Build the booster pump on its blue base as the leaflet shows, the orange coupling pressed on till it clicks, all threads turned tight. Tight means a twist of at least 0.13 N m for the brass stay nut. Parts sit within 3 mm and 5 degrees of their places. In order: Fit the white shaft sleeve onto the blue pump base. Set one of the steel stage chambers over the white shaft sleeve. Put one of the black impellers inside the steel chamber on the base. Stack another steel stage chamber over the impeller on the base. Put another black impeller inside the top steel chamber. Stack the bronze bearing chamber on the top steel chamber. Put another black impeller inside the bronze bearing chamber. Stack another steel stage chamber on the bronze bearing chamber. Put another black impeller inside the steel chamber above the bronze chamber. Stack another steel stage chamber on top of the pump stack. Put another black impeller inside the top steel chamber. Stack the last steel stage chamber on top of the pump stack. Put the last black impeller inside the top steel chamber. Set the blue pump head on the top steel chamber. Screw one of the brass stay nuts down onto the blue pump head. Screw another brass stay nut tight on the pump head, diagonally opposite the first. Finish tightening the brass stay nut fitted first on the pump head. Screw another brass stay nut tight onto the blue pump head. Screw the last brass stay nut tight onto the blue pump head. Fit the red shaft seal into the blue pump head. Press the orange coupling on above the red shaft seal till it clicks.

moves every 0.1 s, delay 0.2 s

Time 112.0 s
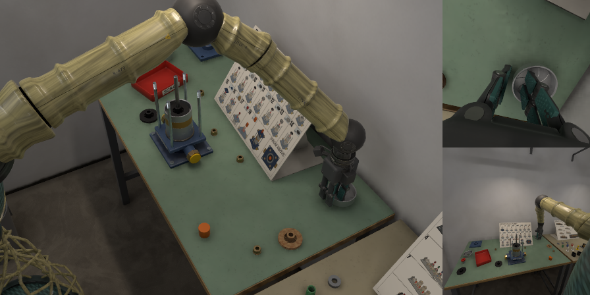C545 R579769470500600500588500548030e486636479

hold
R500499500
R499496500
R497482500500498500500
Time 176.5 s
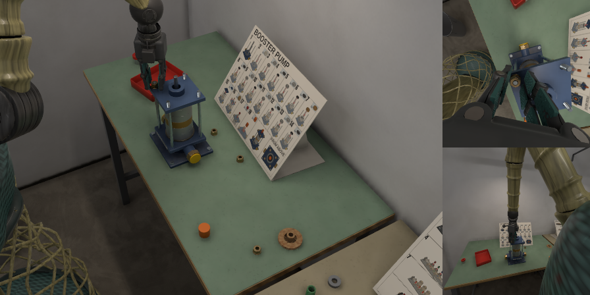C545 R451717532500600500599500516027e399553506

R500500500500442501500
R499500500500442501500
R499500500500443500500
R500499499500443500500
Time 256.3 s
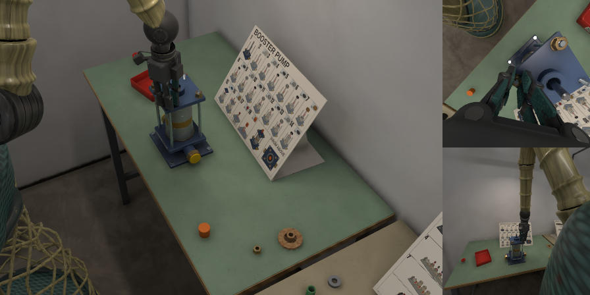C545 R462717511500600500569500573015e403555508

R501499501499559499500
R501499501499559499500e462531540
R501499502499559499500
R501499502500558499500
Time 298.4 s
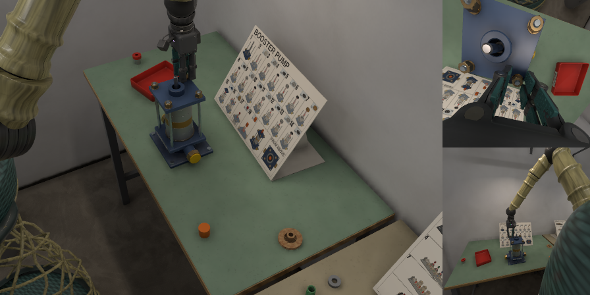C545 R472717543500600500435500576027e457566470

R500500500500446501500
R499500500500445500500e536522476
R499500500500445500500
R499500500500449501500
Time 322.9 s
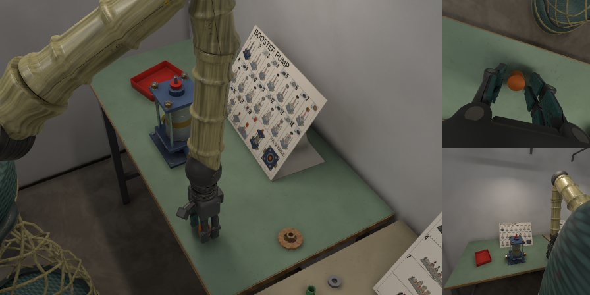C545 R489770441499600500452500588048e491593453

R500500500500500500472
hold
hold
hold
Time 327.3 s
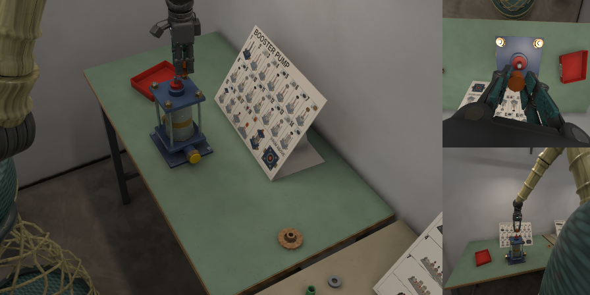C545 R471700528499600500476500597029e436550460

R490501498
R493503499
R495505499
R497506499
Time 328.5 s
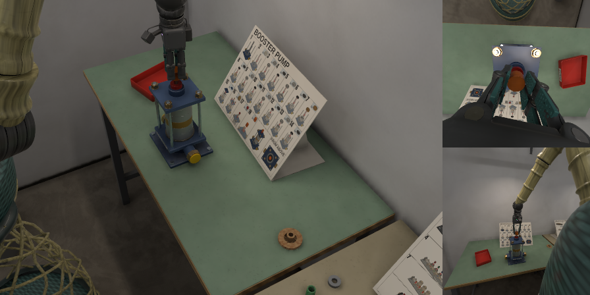C545 R467703527499600500476500597029e434550463

R500512500
R501512500
R501512500
R501515500
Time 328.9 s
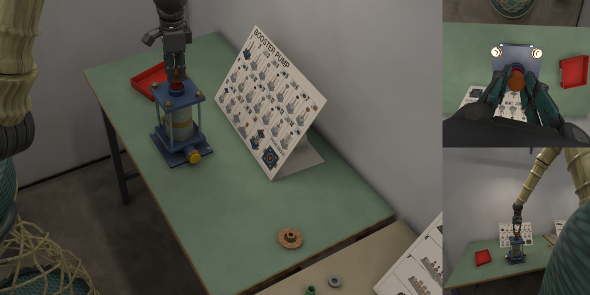C545 R467705527500600500476500597029e435550464

R501517500
R500519500
R500520500
hold
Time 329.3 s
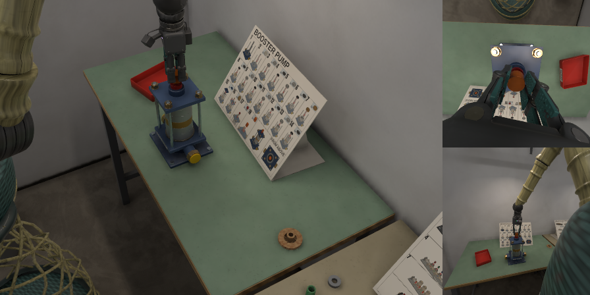C545 R467706527500600501476499597029e435551465

hold
R500511500e505505505
R500506500e503502501
R500502500e502501500
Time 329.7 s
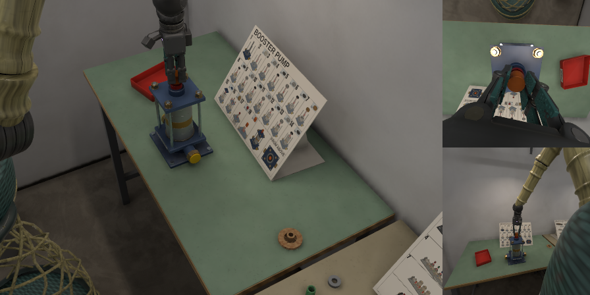C545 R467706527500600501475499597028e435551465

R500499500e501499499
R500498500e501499499
Re501499499
hold
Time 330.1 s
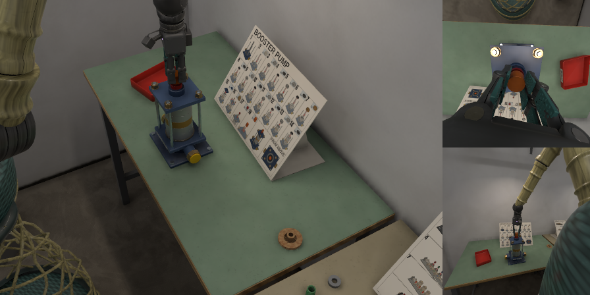C545 R467706527500600500475500597028e435551465

hold
R500498500500501500519
hold
hold
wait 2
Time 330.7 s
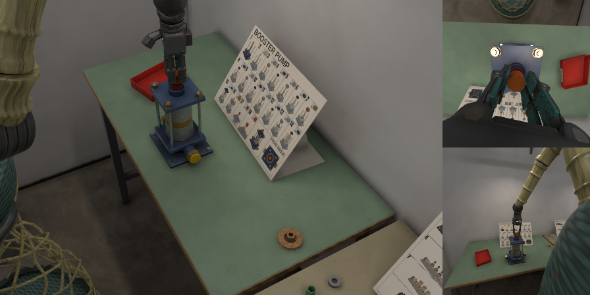C545 R467706527500600500476499597049e435551465

hold
hold
hold
R502483501500500500532
R507467502
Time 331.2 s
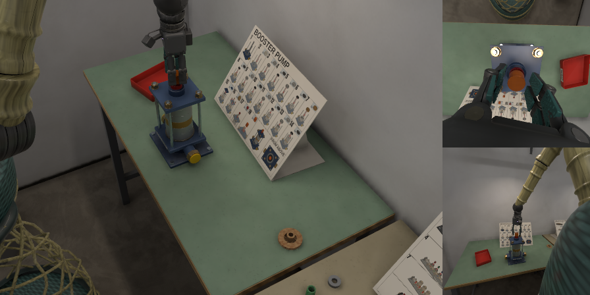C545 R467706527500600500476500597048e435551465

R523458506e500492474
R540460510e512499479
R550464513e517503485
R549468512e516505491
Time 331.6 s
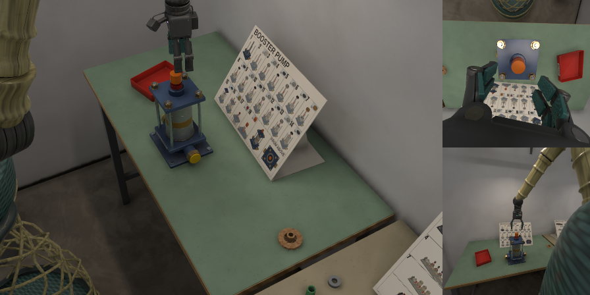C545 R476690529500600501476499597080e435548455

R537475509e513505495
R523482506e509504498
R511491503
hold
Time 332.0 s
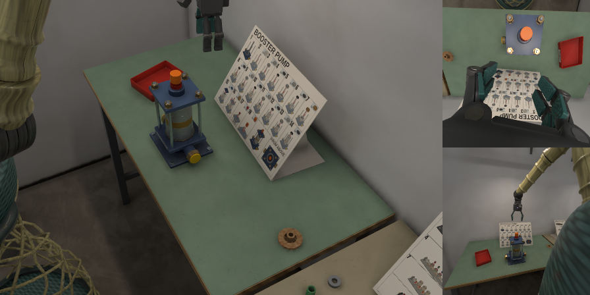C545 R493678534499600500476499597080e441550452

hold
hold
hold
hold
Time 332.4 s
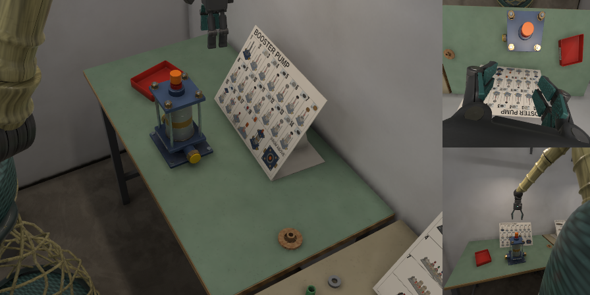C545 R494678534500600500476500597080e441550452

hold
hold
hold
hold
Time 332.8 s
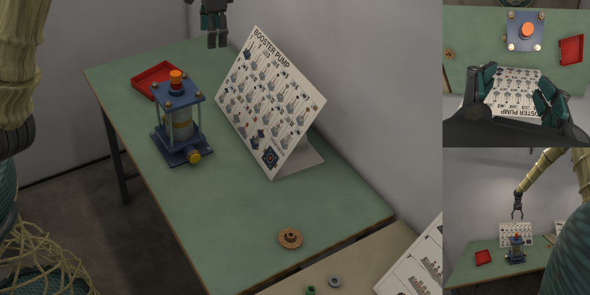C545 R494678534500600500476500597080e441550452

hold
hold
hold
hold
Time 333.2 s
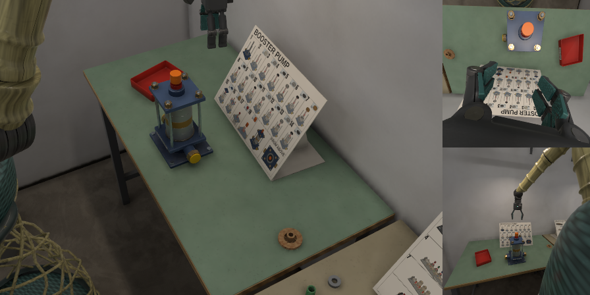C545 R494678534500600500476500597080e441550452

done
